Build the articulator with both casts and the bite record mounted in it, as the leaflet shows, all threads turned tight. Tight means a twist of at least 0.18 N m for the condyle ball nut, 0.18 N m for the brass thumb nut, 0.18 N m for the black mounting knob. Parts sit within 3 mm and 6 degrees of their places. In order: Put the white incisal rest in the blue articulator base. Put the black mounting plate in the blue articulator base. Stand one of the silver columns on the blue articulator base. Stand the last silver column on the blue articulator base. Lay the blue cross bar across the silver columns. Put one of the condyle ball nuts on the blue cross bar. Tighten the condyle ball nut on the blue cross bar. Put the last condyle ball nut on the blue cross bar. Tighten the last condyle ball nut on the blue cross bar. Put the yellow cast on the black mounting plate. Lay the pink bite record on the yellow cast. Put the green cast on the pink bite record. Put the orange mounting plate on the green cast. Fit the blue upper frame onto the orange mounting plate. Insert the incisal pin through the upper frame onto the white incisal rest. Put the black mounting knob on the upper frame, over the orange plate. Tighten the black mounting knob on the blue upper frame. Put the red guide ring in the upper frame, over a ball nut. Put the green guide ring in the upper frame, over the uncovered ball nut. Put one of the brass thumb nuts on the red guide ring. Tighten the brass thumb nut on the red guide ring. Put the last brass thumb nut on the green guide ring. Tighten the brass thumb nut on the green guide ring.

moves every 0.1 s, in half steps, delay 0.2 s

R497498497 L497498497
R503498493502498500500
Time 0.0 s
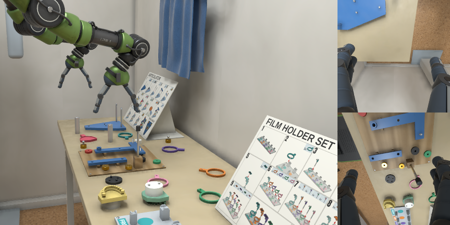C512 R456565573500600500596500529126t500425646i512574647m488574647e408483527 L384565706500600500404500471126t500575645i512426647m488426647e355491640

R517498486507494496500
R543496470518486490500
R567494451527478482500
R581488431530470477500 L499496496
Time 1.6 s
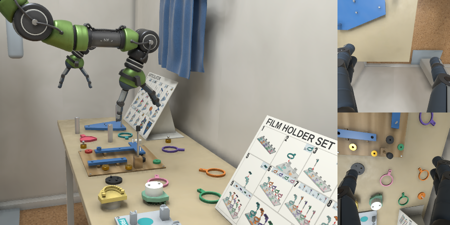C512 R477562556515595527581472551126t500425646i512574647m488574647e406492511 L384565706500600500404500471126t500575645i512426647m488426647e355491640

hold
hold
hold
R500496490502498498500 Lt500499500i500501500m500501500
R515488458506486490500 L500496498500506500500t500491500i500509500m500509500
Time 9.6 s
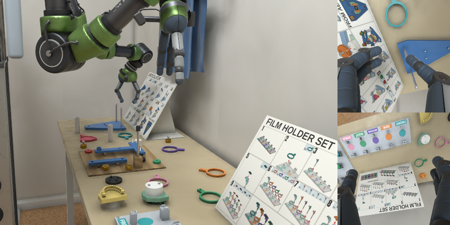C512 R505518451499600500478499597126t500425646i512574647m488574647e433511489 L454579680502600499400502510042t500531646i512471647m488471647e414505618

L538546390499548496500
L538546390499550496500
L538546392499550496500
L537544396499550496500
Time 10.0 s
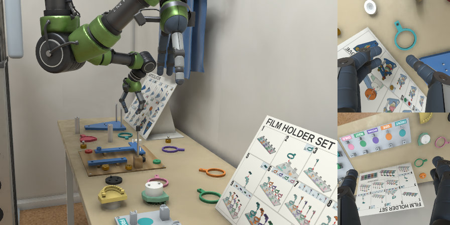C512 R505518451499600500478499597126t500425646i512574647m488574647e433511489 L461587660502600498408503538042t500531646i512471647m488471647e410508607

L533542407499546496500
L522542432499534496500
L514538458499520496500
L504526483
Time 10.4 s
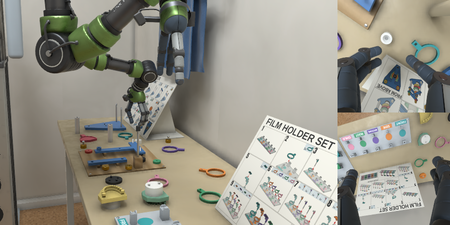C512 R505518451499600500478499597126t500425646i512574647m488574647e433511489 L468595642503600497423504564042t500531646i512471647m488471647e406510599

L501512494
hold
hold
hold
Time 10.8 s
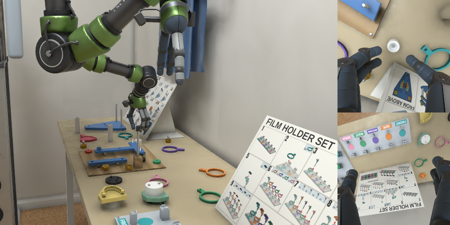C512 R505518451499600500478499597126t500425646i512574647m488574647e433511489 L470600638504600496427505568042t500531646i512471647m488471647e406510598

hold
hold
L498500502
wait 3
L498516498500502500500
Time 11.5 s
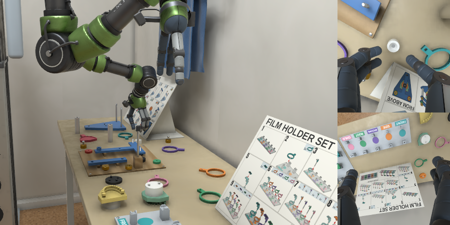C512 R505518451499600500478499597126t500425646i512574647m488574647e433511489 L470600639504600496427505568042t500531646i512471647m488471647e406510598

L498536498
L500556498
L500560498
L497552497
L498538498
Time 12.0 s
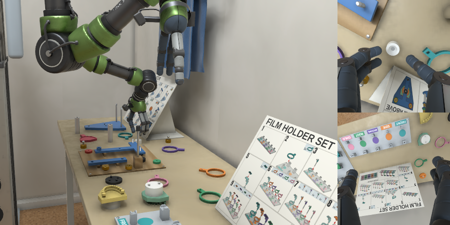C512 R505518451499600500478499597126t500425646i512574647m488574647e433511489 L470605639504600496428505569042t500531646i512471647m488471647e409509600

L498520498
hold
hold
hold
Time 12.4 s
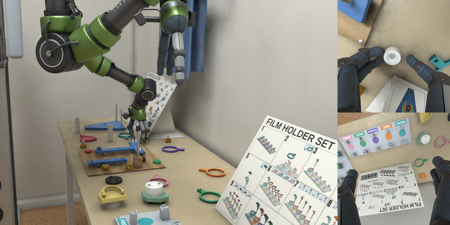C512 R505518451499600500478499597126t500425646i512574647m488574647e433511489 L470613638504600496428505569042t500531646i512471647m488471647e414508601

hold
Lt500496500i500505500m500505500
Lt500489500i500511500m500511500
Lt500494499i500505499m500505499
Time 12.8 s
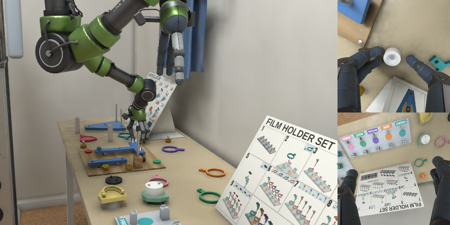C512 R505518451499600500478499597126t500425646i512574647m488574647e433511489 L469613638504600496428505569042t500531646i512471647m488471647e414508601

Lt500498500i500503500m500503500
Lt500498499i500502499m500502499
Lt500489497i500508498m500508498
Lt500497500i500503500m500503500
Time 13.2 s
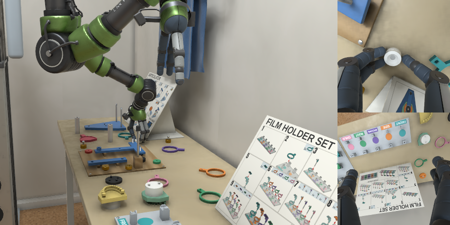C512 R505518451499600500478499597126t500425646i512574647m488574647e433511489 L470613638504600496428505569028t500524645i512478646m488478646e414508601

Lt500497499i500503499m500503499
Lt500490496i500509497m500509497
Lt500482492i500515494m500515494
L498498500m500514495
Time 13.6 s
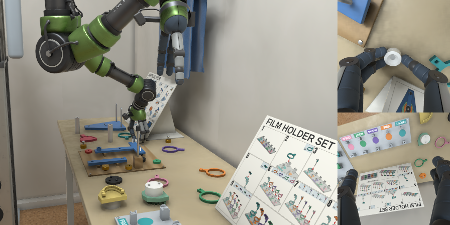C512 R505518451499600500478499597126t500425646i512574647m488574647e433511489 L469613638504600496428505569023t500521645i512480646m488481646e414508601

L498486500t500483493i500515495m500515495
L493472506
L470468521500494500500
L445472540500486500500
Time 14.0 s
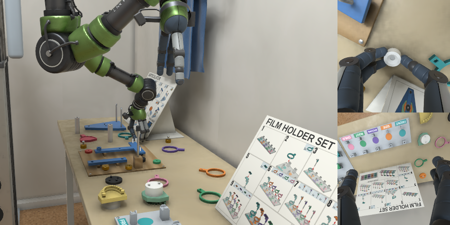C512 R505518451499600500478499597126t500425646i512574647m488574647e433511489 L470612638504600496428505569021t500519643i512481646m488481646e413508601

L419476560500478500500
L405478572500474500500
L398478577500472500500
L394480578500470502500
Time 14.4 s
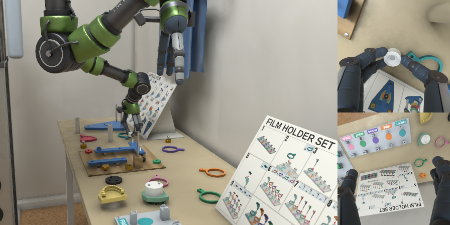C512 R505518451499600501478499597126t500425646i512574647m488574647e433511489 L460607646504600496422506562020t500519643i512481646m488481646e406510600

L394484580502470502500
L394488580502470502500
L394492580502470502500
L392496580500470502500
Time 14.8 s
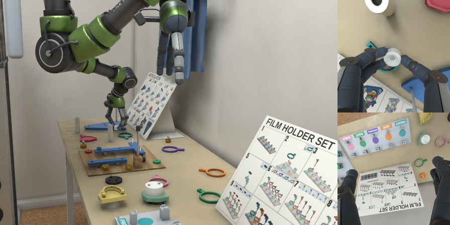C512 R505518451499600501478499597126t500425646i512574647m488574647e433511489 L441604660505600497412506547020t500519643i512481646m488481646e398511599

L393498582500472502500
L392500580500472502500
L396500580502474502500
L403500574502478502500
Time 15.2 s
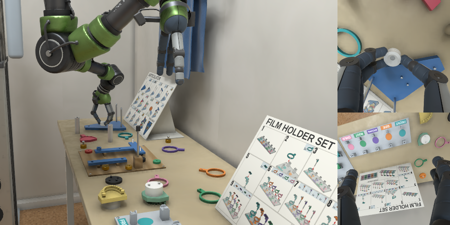C512 R505518451499600501478499597126t500425646i512574647m488574647e433511489 L422603675505600497405506530020t500519643i512481646m488481646e397510602

L421502562502484500500
L440508544500490500500
L466514524500494502500
L486514509
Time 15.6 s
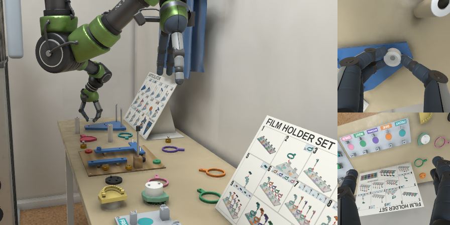C512 R505518451499600500478499597126t500425646i512574647m488574647e433511489 L406604687506600499402506517020t500519643i512481646m488481646e397509610

R500500498 L496510501
hold
L500500500502500500500
hold
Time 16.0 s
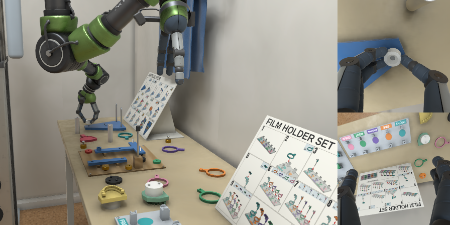C512 R505518451499600500478499597126t500425646i512574647m488574647e433511489 L403606689505600499401505516020t500519643i512481646m488481646e397508614

hold
L497504497
L497508497500500498500
L497510497
L498510498
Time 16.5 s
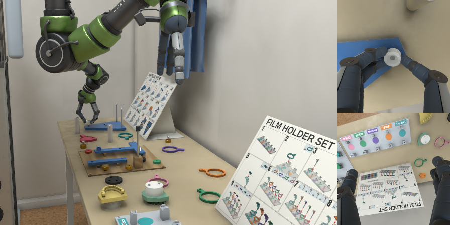C512 R505518451499600500478499597126t500425646i512574647m488574647e433511488 L403606689505600499401505516020t500519643i512481646m488481646e397508614

L498510498
L498512498
hold
hold
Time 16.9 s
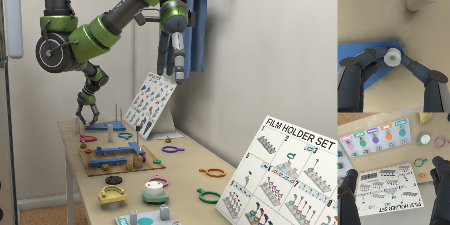C512 R505518451499600500478499597126t500425646i512574647m488574647e433511488 L403608689506600499401506516020t500519643i512481646m488481646e397508615

Lt500484494i500516494
hold
hold
hold
L500500498
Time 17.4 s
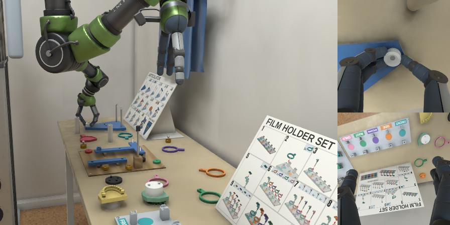C512 R505518451499600500478499597126t500425646i512574647m488574647e433511488 L403609689506600499401506516020t500519644i512481646m488482646e398508616

hold
L500502498
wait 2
Lt500488496i500512496m500511496
Lt500496499i500504499m500504499
L500500498t500501500i500499500m500499500
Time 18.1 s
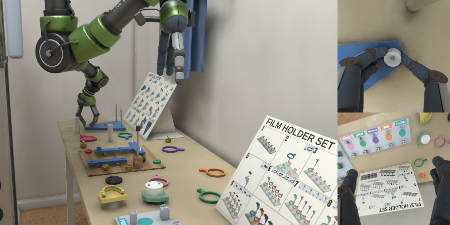C512 R505518451499600500478499597126t500425646i512574647m488574647e433511488 L403609689506600499401506516021t500519644i512481646m488482646e398508616

Lt500502500i500498500m500498500
L498500498t500503500i500497500m500497500
Lt500503500i500496500m500496500
Lt500508501i500492501m500491501
Lt500510501
hold
Lt500502501
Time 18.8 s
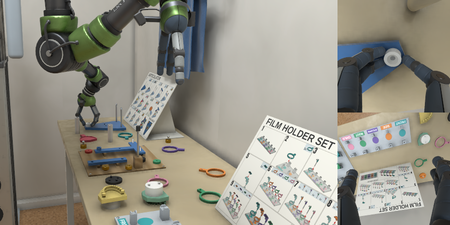C512 R505518451499600500478499597126t500425646i512574647m488574647e433511488 L403610689506600499401506516031t500525644i512476646m488476646e398508616

hold
Li500499500
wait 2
L500478498t500508500i500491500m500492500
L502456498t500513500i500487500m500487500
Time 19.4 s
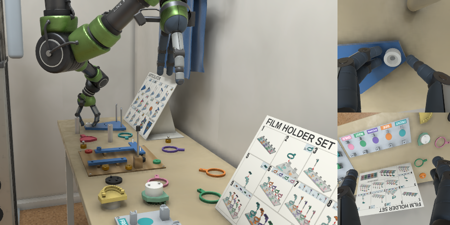C512 R505518451499600500478499597126t500425646i512574647m488574647e433511488 L403610689506600499401506516042t500531646i512471647m488471647e398508616

L512436491500498500500t500511500
L528428486
L557432469500498500500
L583438456500498500500
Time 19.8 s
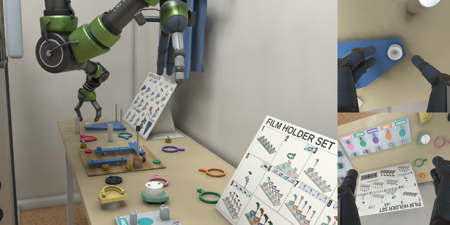C512 R505518451499600500478500597126t500425646i512574647m488574647e433511488 L404602688506600499401506515065t500542646i512460647m488460647e397509612

L598442442500496500500
L601444435
L597444430
L592446425502500498500
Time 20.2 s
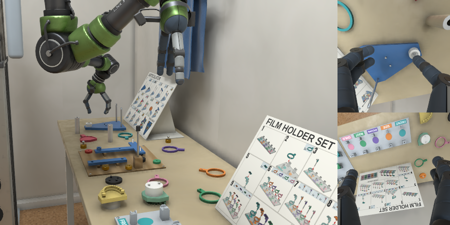C512 R505518451499600500478500597126t500425646i512574647m488574647e433511488 L419590681506600500401506513067t500543646i512458647m488458647e397510605

L589446419507500494500
L586448414512500489500
L581448409515502486500
L576448406515502483500
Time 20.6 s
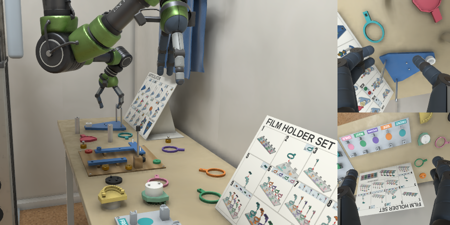C512 R505518451499600500478500597126t500425646i512574647m488574647e433511489 L436581667507600503401506513067t500543646i512458647m488458647e396511598

L571450401512504481500
L568454399510504479500
L565458394508506478500
L562464390505506476500
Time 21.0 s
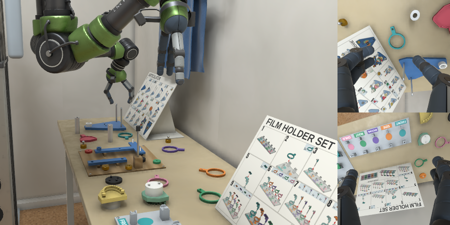C512 R505518451499600500478499597126t500425646i512574647m488574647e433511489 L450571651516598512402514516067t500543646i512458647m488458647e389511591

L555472386501508477500
L550478383497510478500
L546484380493510479500
L541490377491510479500
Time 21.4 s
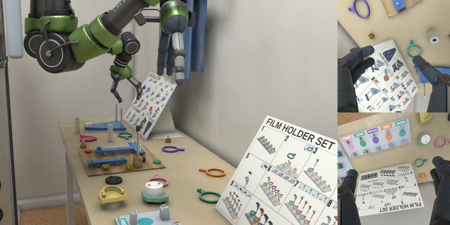C512 R505518451499600500478499597126t500425646i512574647m488574647e433511488 L461565631530594515406526520067t500543646i512458647m488458647e382510588

L534494374488512482500
L528498371485512487500
L521498371484512491500
L515500370482510494500
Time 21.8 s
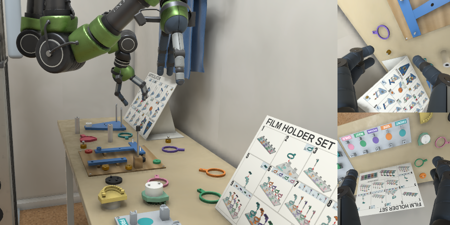C512 R505518451499600500478499597126t500425646i512574647m488574647e433511488 L469563609541591509411538525067t500543646i512458647m488458647e377510590

L509502371481510496500
L505506370480510500500
L497512370480510502500
L491522371481510506500
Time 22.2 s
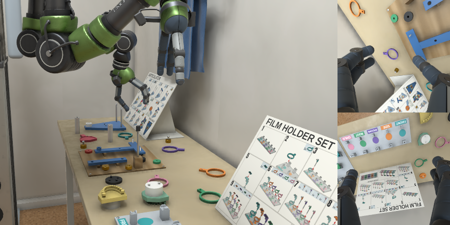C512 R505518451499600500478499597126t500425646i512574647m488574647e433511488 L472563586544590497414543526067t500543646i512458647m488458647e377510594

L486534376484508512500
L482546379487506517500
L476560387493504524500
L473572393498502529500
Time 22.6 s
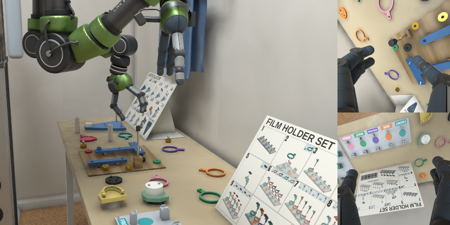C512 R505518451499600500478499597126t500425646i512574647m488574647e433511488 L470568563539591487413541527067t500543646i512458647m488458647e382511595

L471580402505502534500
L470586408512500536500
L469588415519500539500
L469584423520498537500
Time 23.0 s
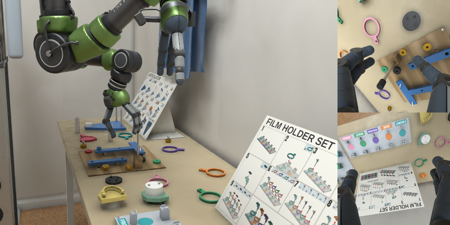C512 R505518451499600500478499597126t500425646i512574647m488574647e433511488 L466581544522597487407525528067t500543646i512458647m488458647e394511591

L474572444516498527500
L481556467512498518500
L489534486
hold
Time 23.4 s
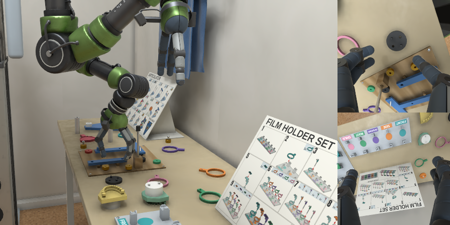C512 R505518450499600500478499597126t500425646i512574647m488574647e433511489 L461596532503600499404503528067t500543646i512458647m488458647e411508577

hold
hold
hold
L498518502
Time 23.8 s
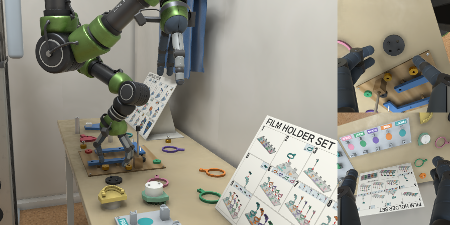C512 R505518451499600500478499597126t500425646i512574647m488574647e433511489 L460599531500600500404500528067t500543646i512458647m488458647e415506573

L500538502
L500556502
L500560502
L499552504498502500500
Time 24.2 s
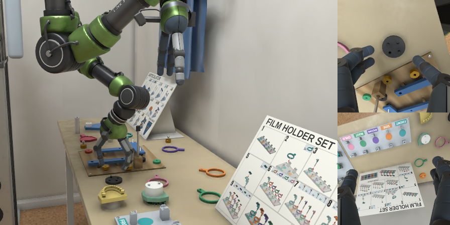C512 R505518451499600501478499597126t500425646i512574647m488574647e433511488 L460603531500600500404500528067t500543646i512458647m488458647e417505572

L497536503
L497520503
hold
hold
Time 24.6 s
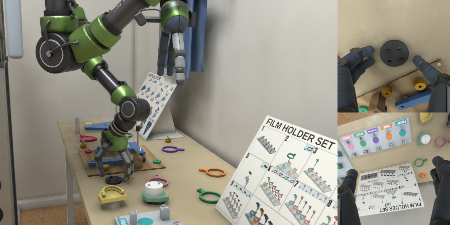C512 R505518451499600501478499597126t500425646i512574647m488574647e433511489 L460612531500600500404500529067t500543646i512458647m488458647e424502567

L498498500
hold
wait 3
L498498502
hold
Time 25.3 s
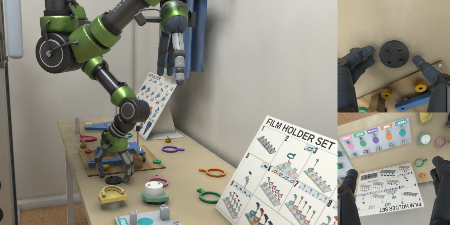C512 R505518451499600501478499597126t500425646i512574647m488574647e433511489 L460612531500600500404500529067t500543646i512458647m488458647e425501567

L497498503
hold
hold
hold
Lt500492500i500508500m500508500
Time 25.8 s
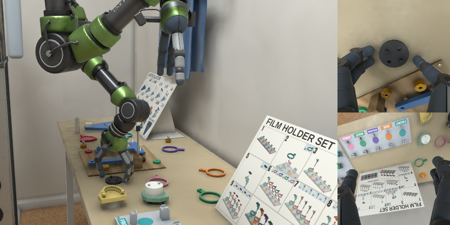C512 R505518451499600501478499597126t500425646i512574647m488574647e433511489 L460612531500600500404500529067t500543646i512458647m488458647e424501567

Lt500488500i500512500m500512500
Lt500488500i500512500m500512500
Lt500488500i500512500m500512500
hold
Lt500495498i500503499m500503499
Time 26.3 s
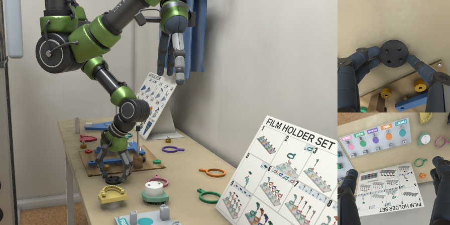C512 R505518451499600501478499597126t500425646i512574647m488574647e433511489 L460612531500600500404500529045t500531646i512469647m488469647e424501567

Lt500493498i500506499m500505499
Lt500492497i500506498m500506498
Li500507499
Lt500491498m500507499
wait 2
L498486502
L499470504500496500500
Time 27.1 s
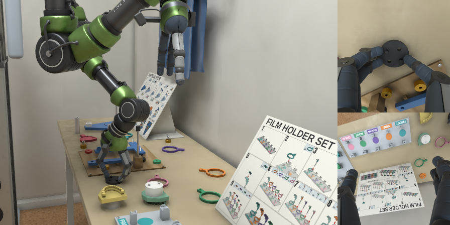C512 R505518451499600501478499597126t500425646i512574647m488574647e433511489 L460612531500600499404500529036t500526645i512473647m488473647e424502567

L503448512500482500500
L509430523500464498500
L514412536500444500500
L516400548500430500500
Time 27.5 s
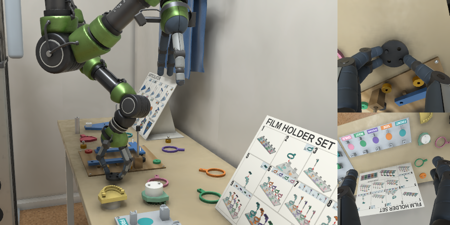C512 R505518451499600501478499597126t500425646i512574647m488574647e433511488 L460608532500600500403500526036t500526645i512473647m488473647e420504571

L518392553500422500500
L518390555500418500500
L516390556500416500500
L516392556500416502500
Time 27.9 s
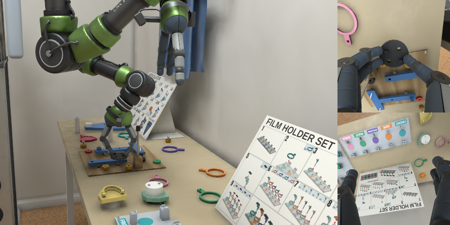C512 R505518451499600501478499597126t500425646i512574647m488574647e433511488 L463591539500600499401500487036t500526645i512473647m488473647e409509582

L515394560500418502500
L516398564500418502500
L516406576502416500500
L517418586502416500500
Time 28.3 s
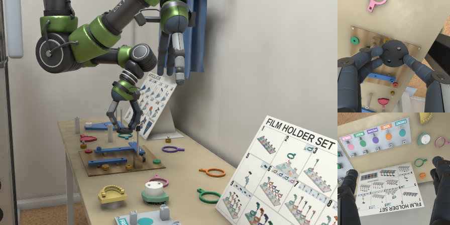C512 R505518451499600501478499597126t500425646i512574647m488574647e433511488 L467571549500600499420500440036t500526645i512473647m488473647e400511589

L516432603500418500500
L514448614500420500500
L512466624500424500500
L510480631502428500500
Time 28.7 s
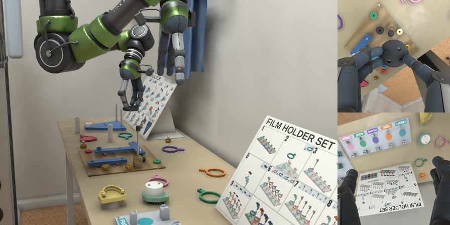C512 R505518451499600501478499597126t500425646i512574647m488574647e433511488 L470556564500600500460500408036t500526645i512473647m488473647e392511592

L504490634502432500500
L498496635502436500500
L490500635502438500500
L486500634504438501500
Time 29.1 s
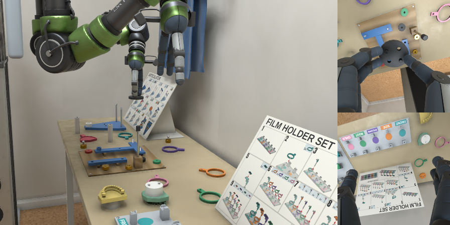C512 R505518451499600501478499597126t500425646i512574647m488574647e433511488 L472551587500600499504499400036t500526645i512473647m488473647e388511592

L480500633504438501500
L476500634504438499500
L469500633502438500500
L465500630502440500500
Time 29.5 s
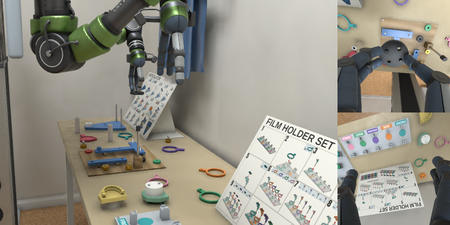C512 R505518451499600501478499597126t500425646i512574647m488574647e433511488 L470551611499600499542500409036t500526645i512473647m488473647e387511590

L458500630502440502500
L454502629502440502500
L447502626504442501500
L443504623504442501500
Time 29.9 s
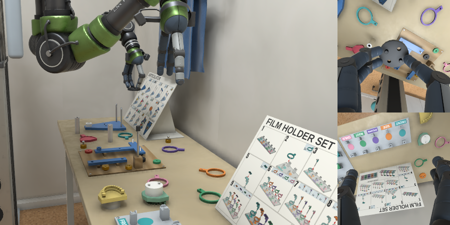C512 R505518451499600501478499597126t500425646i512574647m488574647e433511488 L465551634500600499572499431036t500526645i512473647m488473647e389511590

L438510620502442502500
L435520616502438500500
L431536609502436500500
L430552601502434502500
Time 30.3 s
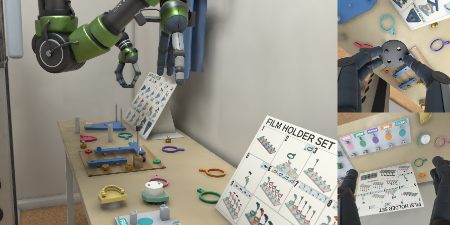C512 R505518451499600501478499597126t500425646i512574647m488574647e433511488 L455552656500600499592500461036t500526645i512473647m488473647e392511593

L432570592502432502500
L436584581504432501500
L441598570504432501500
L444606561502432502500
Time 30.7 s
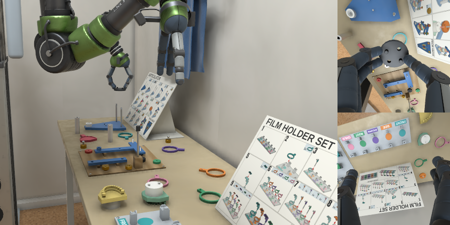C512 R505518451499600500478499597126t500425646i512574647m488574647e433511488 L443560675500600499600500501036t500526645i512473647m488473647e393511596

L446612555502432502500
L446612553502432502500
L447610550504434501500
L448604546504440501500
